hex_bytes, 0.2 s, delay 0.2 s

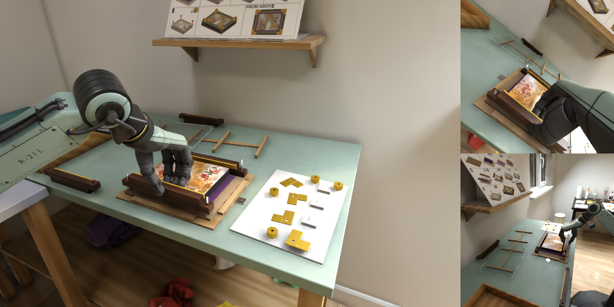R -160 346 530, 0 100 -1, 43 1 90, 17, tips 19 38 148, 27 74 149, 5 74 150, -16 73 145. Base. Camera 411, -2 46 89, 100 3 0

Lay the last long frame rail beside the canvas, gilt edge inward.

800800800800800800FB88007C781A7FC82180B7FB81880D800800800800800800
